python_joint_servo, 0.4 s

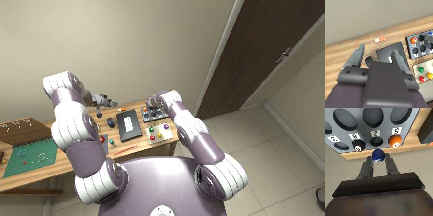R joints -26 91 -12 67 106 -4 -99, 632 77 84, 53 18 -83, -32 95 1, 36. L joints 26 53 12 90 -89 -19 55, 566 358 189, 51 -11 -85, -20 -98 0, 80. Torso joints 854. Base. Camera 16 1 918, 57 -1 -82, -2 -100 0
right.servo_j([-0.460, 1.584, -0.217, 1.165, 1.852, -0.073, -1.733])
right.gripper.move(0.036)
left.servo_j([0.460, 0.921, 0.210, 1.564, -1.552, -0.333, 0.966])
left.gripper.move(0.080)
torso.move(0.854)
base.move(0.000, 0.000, 0.000)

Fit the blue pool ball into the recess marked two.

right.servo_j([-0.459, 1.603, -0.216, 1.144, 1.945, -0.075, -1.827])
right.gripper.move(0.033)
left.servo_j([0.460, 0.922, 0.209, 1.563, -1.553, -0.333, 0.967])
